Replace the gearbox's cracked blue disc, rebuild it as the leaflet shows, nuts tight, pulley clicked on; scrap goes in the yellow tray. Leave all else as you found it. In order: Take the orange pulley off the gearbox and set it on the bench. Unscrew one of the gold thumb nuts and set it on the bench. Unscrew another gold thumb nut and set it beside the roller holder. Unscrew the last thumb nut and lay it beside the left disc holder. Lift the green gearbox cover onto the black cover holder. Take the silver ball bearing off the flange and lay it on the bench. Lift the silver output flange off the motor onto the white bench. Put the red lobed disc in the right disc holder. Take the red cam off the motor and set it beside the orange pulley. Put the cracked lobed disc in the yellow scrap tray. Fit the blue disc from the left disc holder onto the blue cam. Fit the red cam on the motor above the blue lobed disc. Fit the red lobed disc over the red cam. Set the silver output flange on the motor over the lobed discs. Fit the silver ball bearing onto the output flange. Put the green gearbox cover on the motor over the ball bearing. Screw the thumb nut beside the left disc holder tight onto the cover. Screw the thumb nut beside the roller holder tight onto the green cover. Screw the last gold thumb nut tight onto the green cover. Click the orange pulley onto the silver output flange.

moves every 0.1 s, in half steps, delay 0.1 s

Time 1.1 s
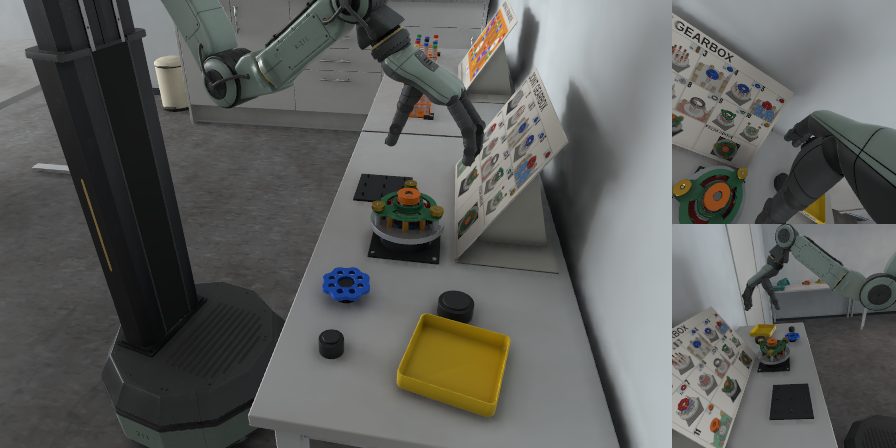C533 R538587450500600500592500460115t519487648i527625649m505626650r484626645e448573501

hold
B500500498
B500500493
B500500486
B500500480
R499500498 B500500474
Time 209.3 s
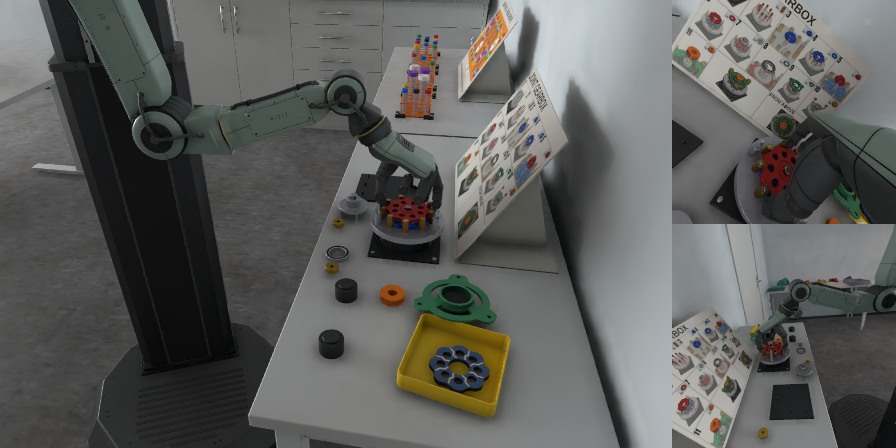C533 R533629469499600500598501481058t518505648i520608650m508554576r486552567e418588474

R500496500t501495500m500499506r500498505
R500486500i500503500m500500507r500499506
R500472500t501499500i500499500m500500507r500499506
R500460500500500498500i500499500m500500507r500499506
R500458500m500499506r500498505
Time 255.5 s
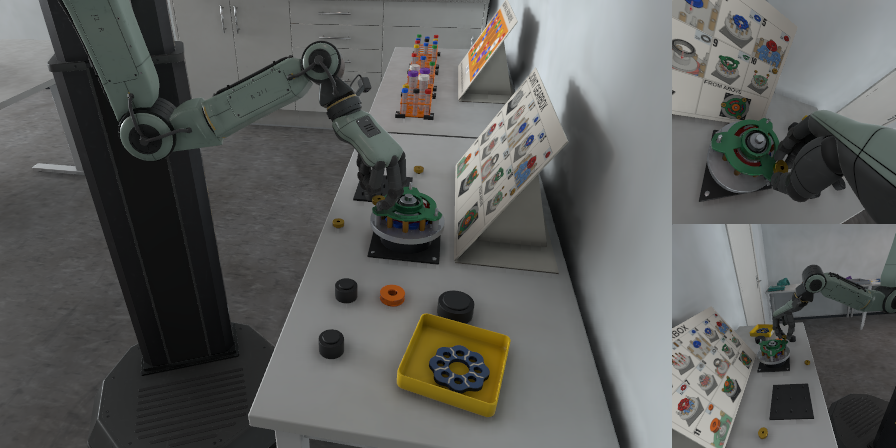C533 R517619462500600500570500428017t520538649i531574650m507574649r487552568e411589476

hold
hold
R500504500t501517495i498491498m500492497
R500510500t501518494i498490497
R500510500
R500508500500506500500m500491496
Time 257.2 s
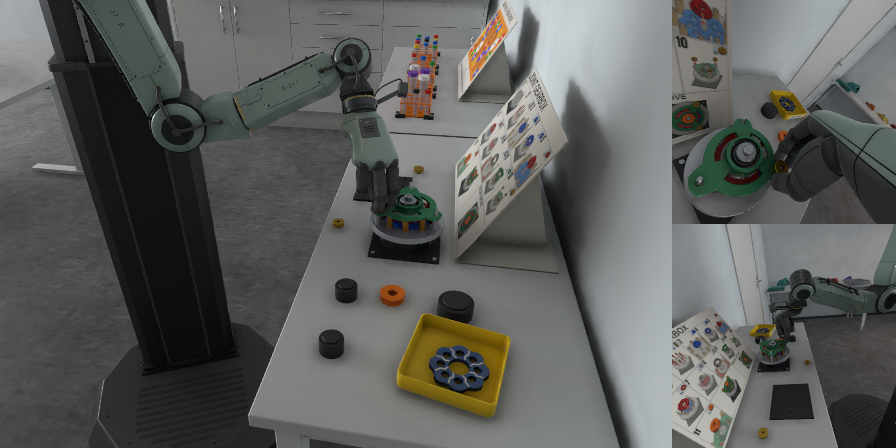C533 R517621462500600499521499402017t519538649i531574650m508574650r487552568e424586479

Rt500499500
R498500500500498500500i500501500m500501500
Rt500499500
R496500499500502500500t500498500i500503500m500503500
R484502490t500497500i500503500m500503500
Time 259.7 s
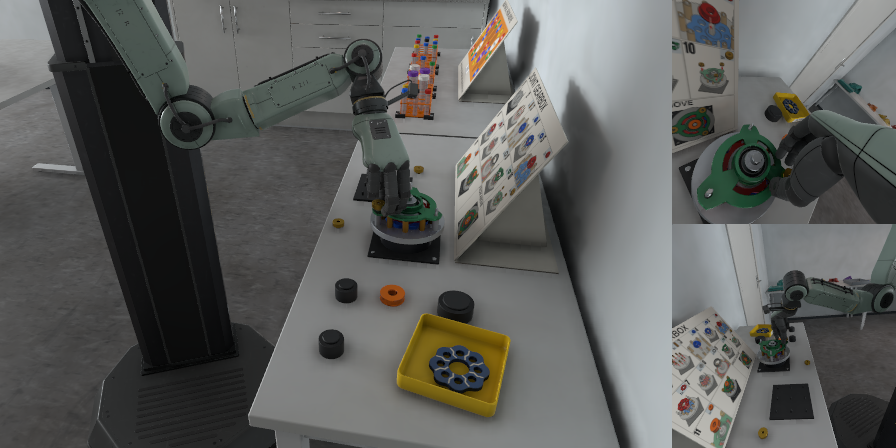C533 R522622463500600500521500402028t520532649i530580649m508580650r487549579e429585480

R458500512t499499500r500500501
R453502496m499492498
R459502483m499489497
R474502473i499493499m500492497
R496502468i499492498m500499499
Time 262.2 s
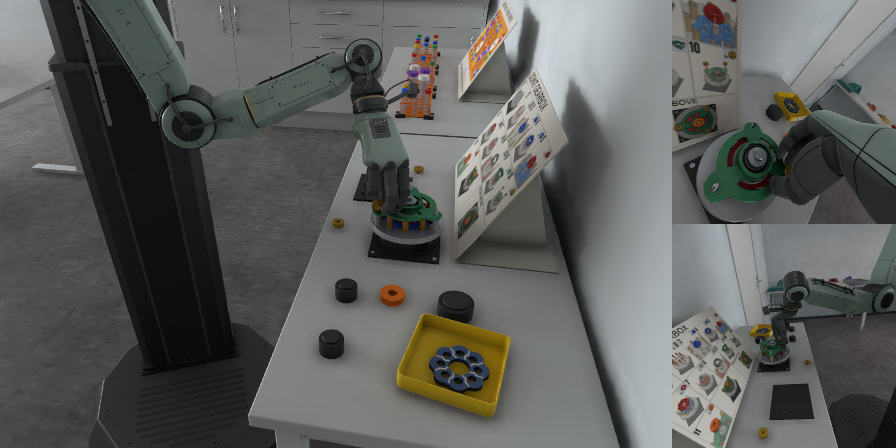C533 R522622465500600500521500402027t521534649i530579649m509581650r487549580e428585480

R452502496m499493498
R457502483m498489497
R474502473m499491497
R496502468i499492499m500499500
R523500475
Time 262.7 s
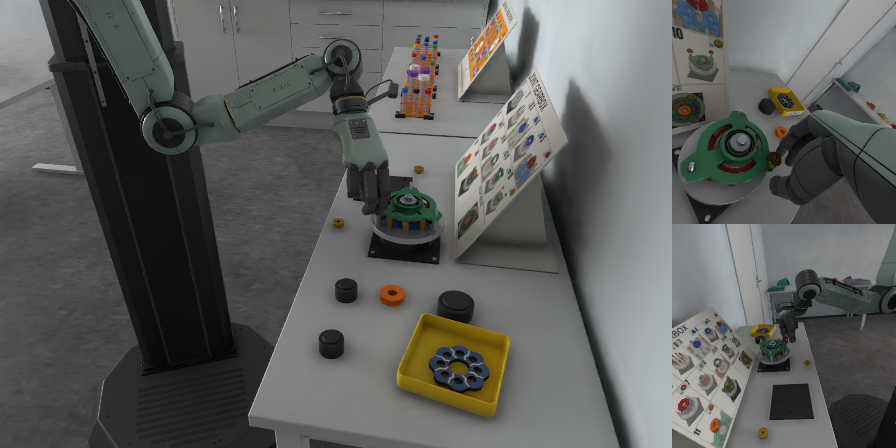C533 R513622462500600500521500402028t520533649i531582650m508578649r487549580e420587478

R540500488i500499500m500503501
R544500505i500501500
R540500521m500501500
R523500531t507509499
R498500532t503504499
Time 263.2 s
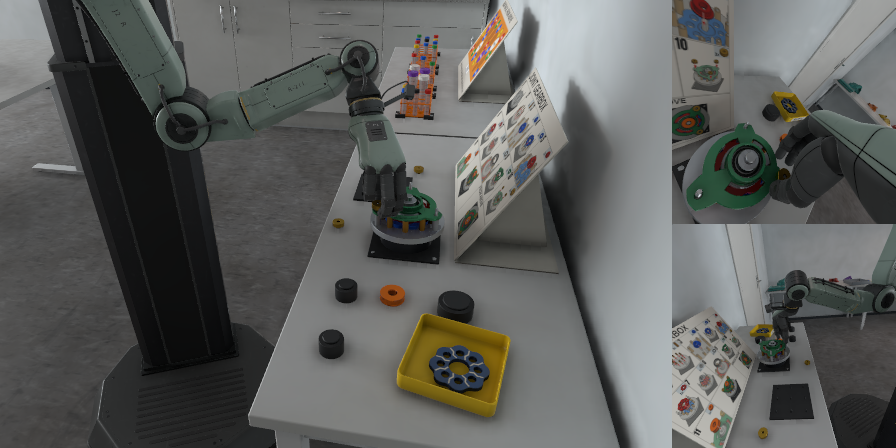C533 R521622461500600500521500402031t518530649i531579650m508580650r487549580e428585479

R473500524t500501500
R460500512t499499500
R453502496m499492498
R457502483m499489497
R474502473m500492498
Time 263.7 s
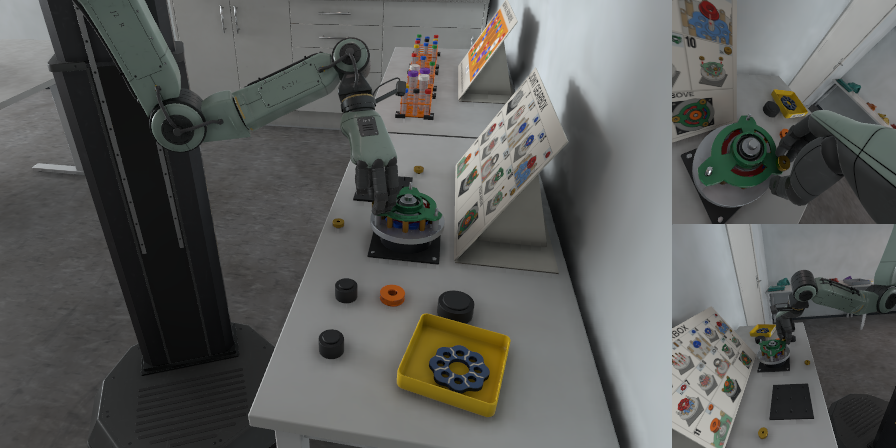C533 R516622465501600500521499402033t520533649i532585651m508584651r487549580e423587479

R496502468i498492499m500499500
R521500474m500502501
R540500488i500499500
R546500506i500501500
R540500521
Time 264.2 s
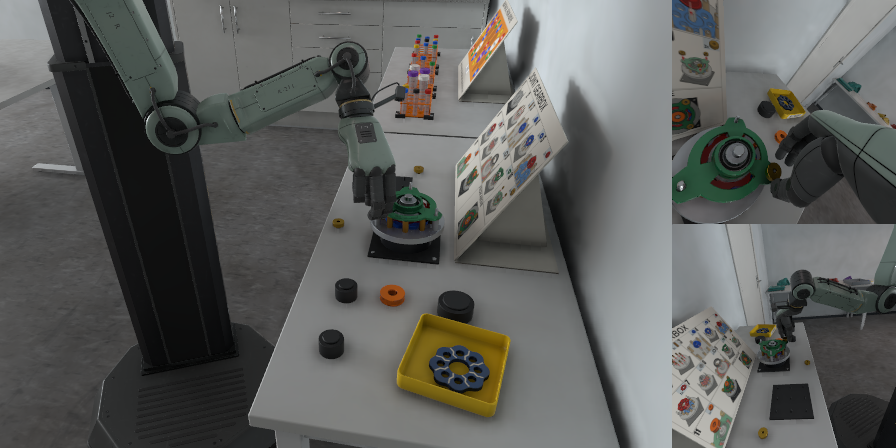C533 R517622459500600500521500402032t515528649i530578650m508579650r487549580e424586478

R521500530t506509499
R498500532t502504500
R475500525t500501500
R460500512
R453502496t499499500m500492498
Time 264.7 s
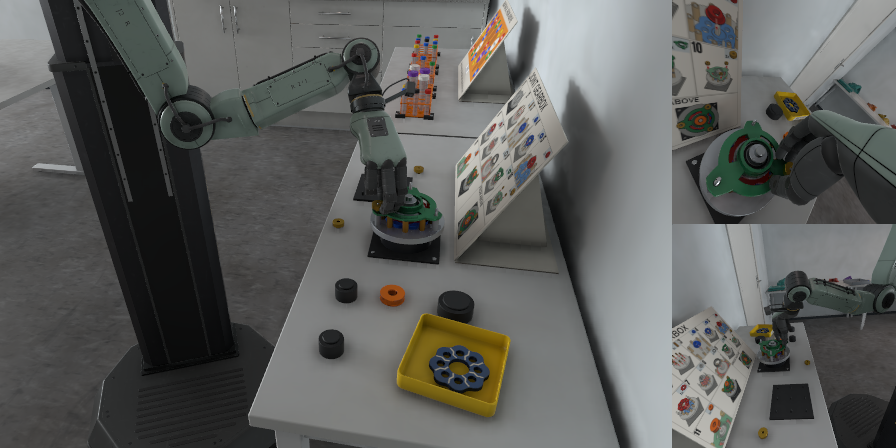C533 R520622465500600500521500402030t520534649i530579650m509586652r487549580e427585480

R460502486i500499500m500489497
R489502485m500492497
R521500489i499492499m500499500
R524498494i499493499m500502501
R511500499
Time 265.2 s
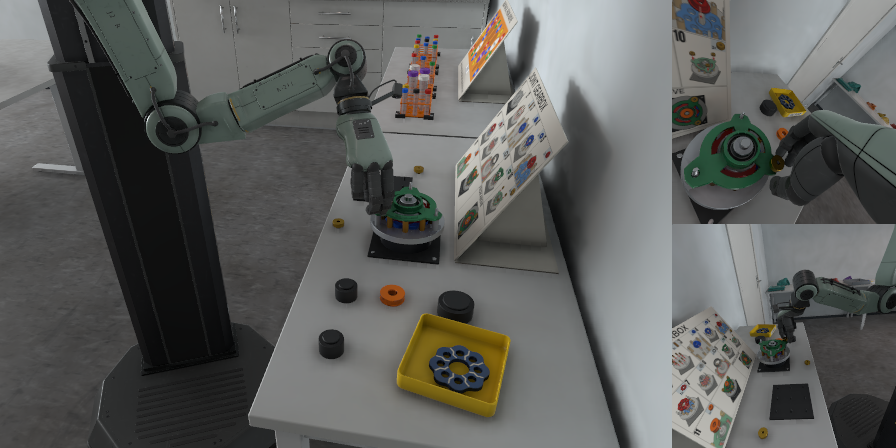C533 R516622463500600500521500402027t519533649i531581650m508577649r487549580e423586479

Ri500500499
Ri500502500
hold
hold
R485502488
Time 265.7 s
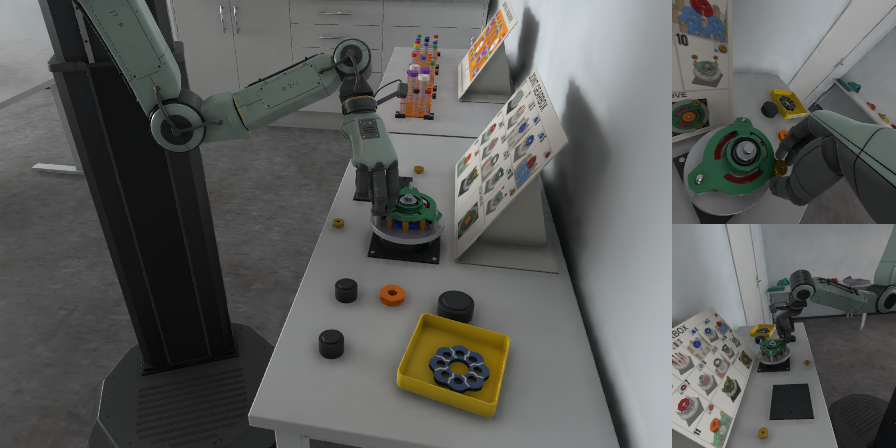C533 R517622462500600500521500402028t519533649i530579650m508579650r487549580e424586479

R475502477
R497500479
R528500488
R542500506
R544500522t506505500
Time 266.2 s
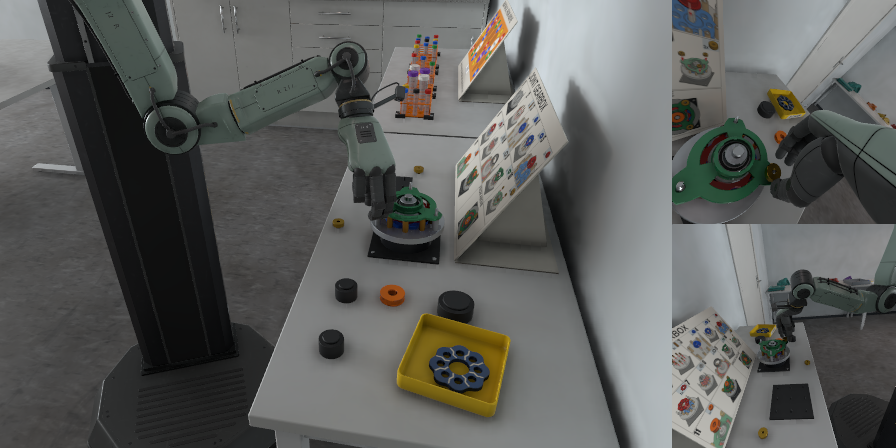C533 R516622459500600500521500402033t514528649i530579650m508579650r487549580e424586478

R525500531t508509499
R498500532t503505499
R473500524t500501500
R457500514
R453502496m499493498
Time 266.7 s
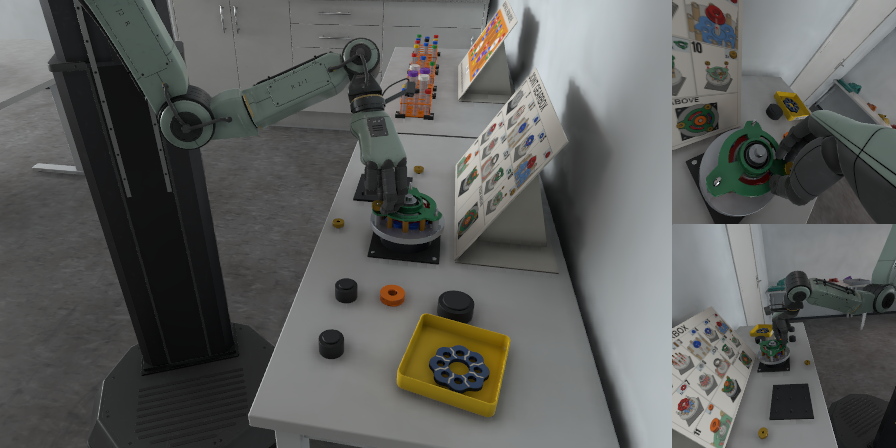C533 R520622465500600500521500402030t521534648i530579650m509586652r487549580e427585480

R459502483t499499500m499489497
R474502473i498493499m499492497
R496502468i499492499m500499500
R523500475
R540500488i501500500m500502501
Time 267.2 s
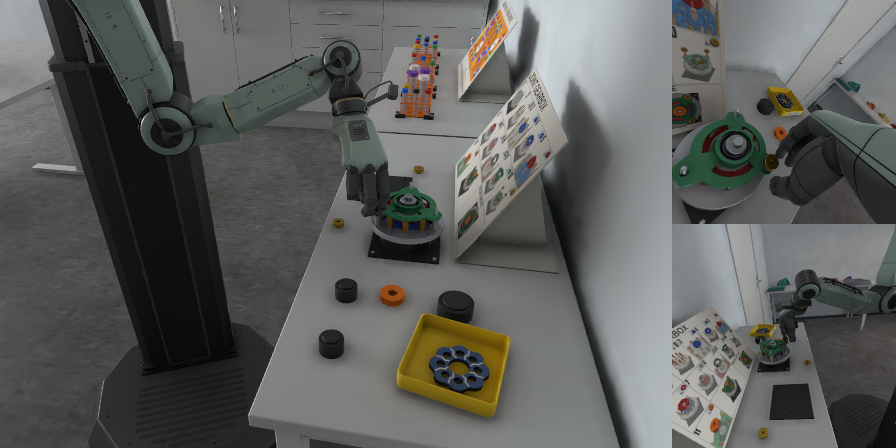C533 R513622460500600500521500402027t519532649i530579650m508577649r487549580e420587478

R544500507i500501500
R540500521t506506500m500501500
R524500529t507509499
R500500533t503504499
R473500526t500501500
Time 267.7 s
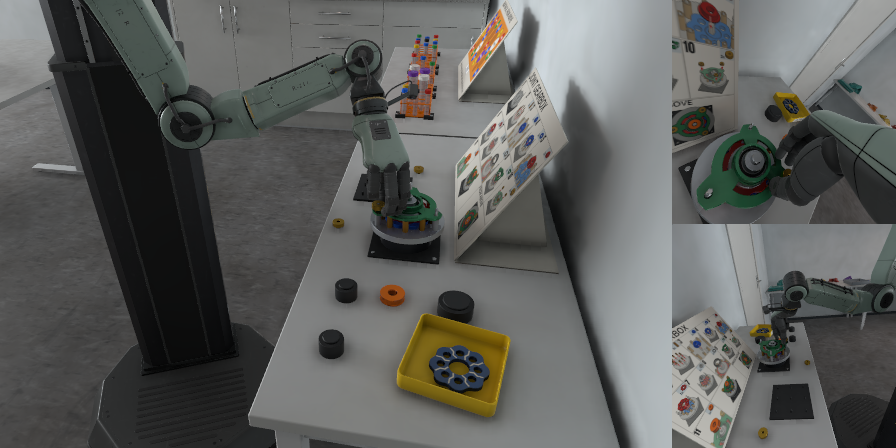C533 R522622463500600500521500402028t520533649i531579650m508579650r487549580e429585480

R457500514t499499500
R452502496m499492498
R459502483t499499500i500499500m499489497
R474504473i498493499m499492498
R496502468i498492499m500499500
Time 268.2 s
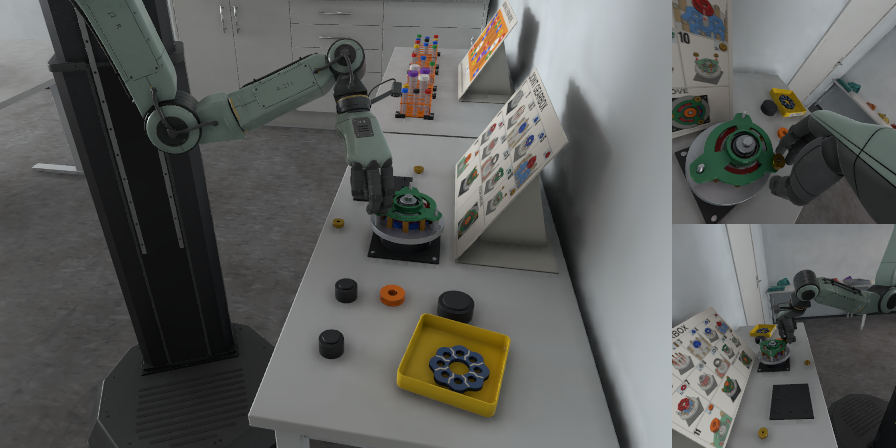C533 R514622464500600500521500402031t520533648i532586651m508580650r487549580e421587479

R523500475i499496499m500501500
R541500486i500500499m500502501
R544500505i500501500
R540500521t506506500
R523500531t507509500
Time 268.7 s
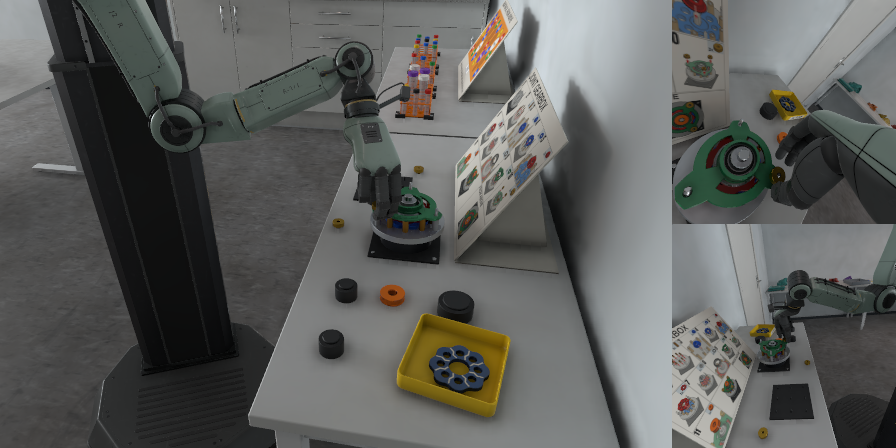C533 R519622460500600500521500402035t514525649i530579649m508579650r487549580e426586478

R498500532t503505500
R473500524
R457500514t500499500m500499499
R453502498t499498500m500493498
R459502483m500489497
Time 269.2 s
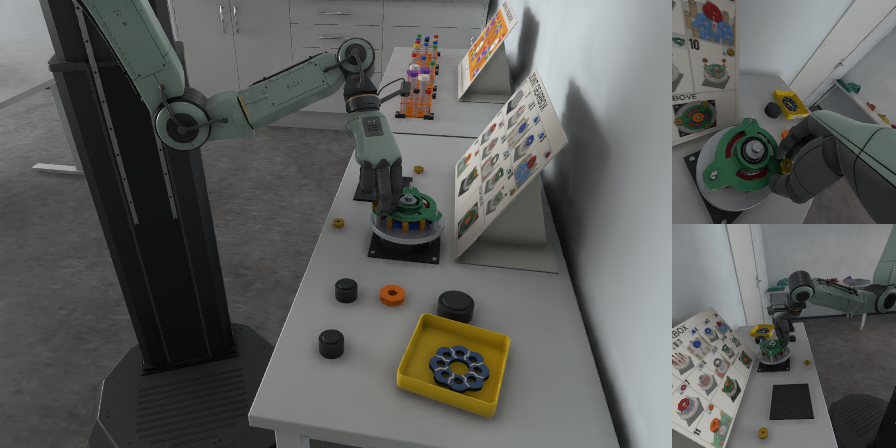C533 R518622465500600499521499402031t521534649i531581650m508588652r487549580e425586480

R474504473t499499500m500492498
R496502468i499492499m500499500
R523500475i500496499m500502500
R540500488i500499500
R544500505i500501500
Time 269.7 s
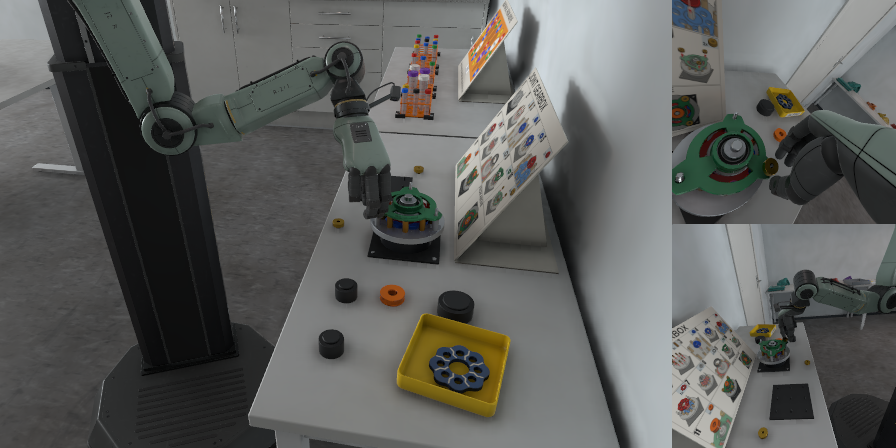C533 R515622459500600500521500402027t519532649i531578650m508578650r487549580e422587478

R540500521
R523498531t507509499
R502500533t508507499
R475502525t502502499
R458500512t499499500
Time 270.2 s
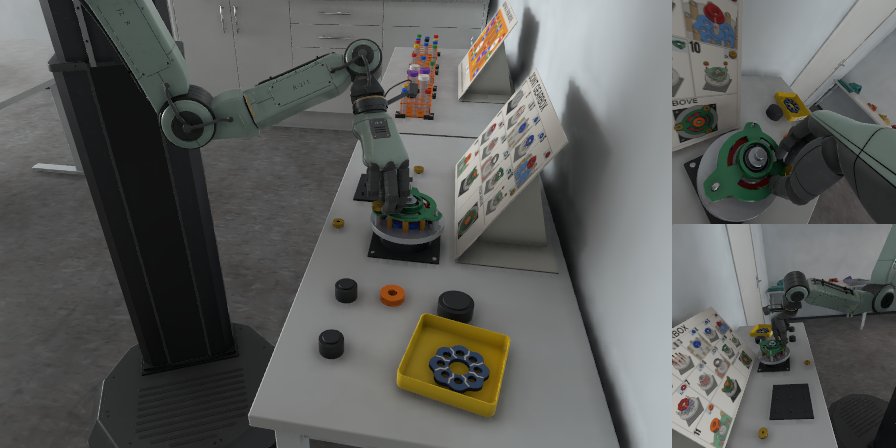C533 R522622465500600500521500402027t521534649i531579650m508581650r487549580e428585480

R452502496m499493499
R457502483m499489498
R472502472i498494499m499491498
R496500468i498492498m500498499
R521500474i499496499m500501500
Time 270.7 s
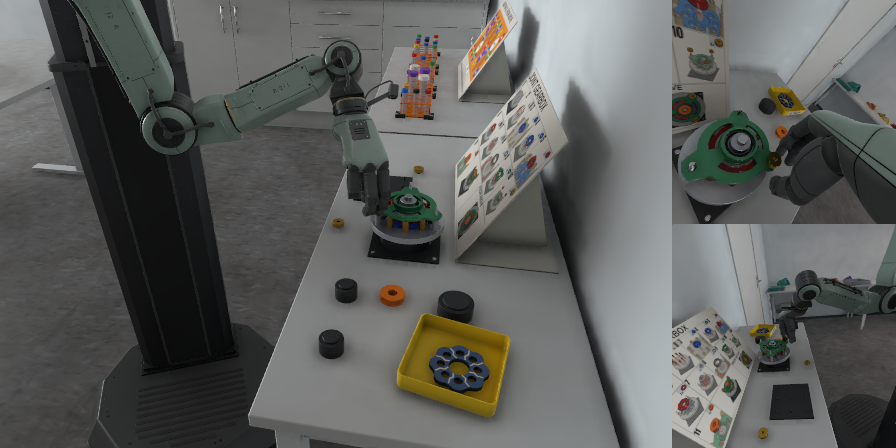C533 R513622462500600500521500402028t520533649i531582650m508578650r487549580e420587478

R540500488i500499500
R544500505i500501501m500502501
R542500521t507504500
R525500531t509508500
R500500533
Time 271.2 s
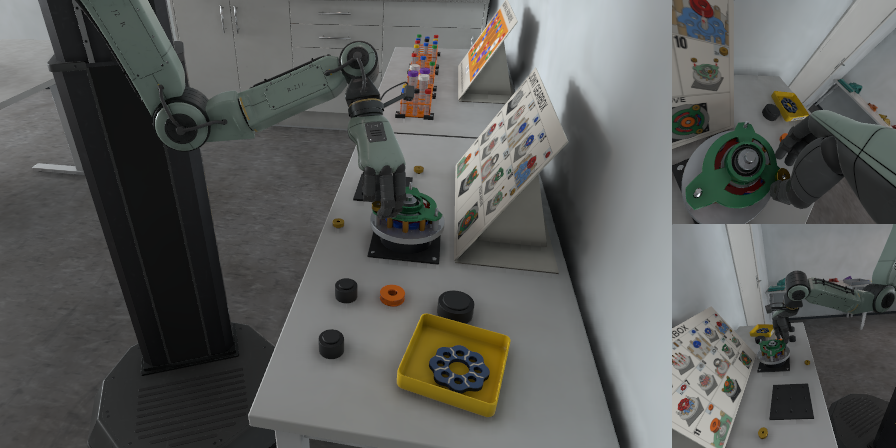C533 R521622461500600500521500402031t517529649i530579650m508580650r487549580e428585479

R473500524t501501500
R457500514
R452502496t498499500m499493498
R457502483m499488497
R470502472m499490497
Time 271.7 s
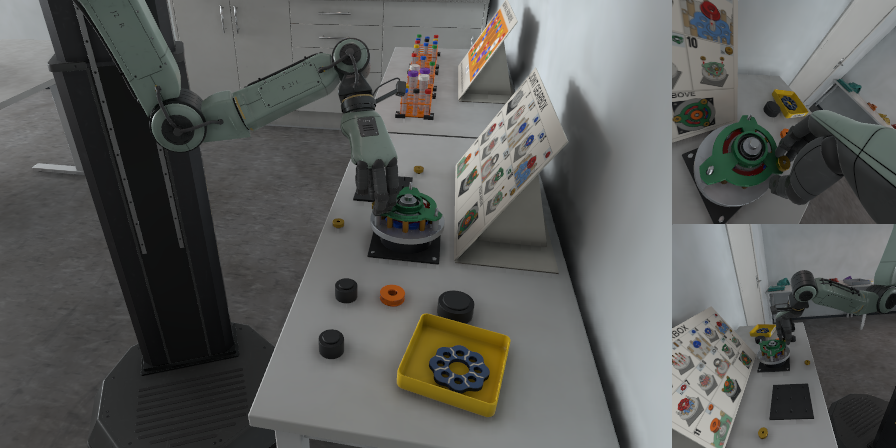C533 R516622465501600500522500402033t521533649i533584651m508586652r487549580e423587479

R494500467i498492498m500498499
R521500474m500502500
R541502486i500500499
R546500506i501501500
R538498520t507505499
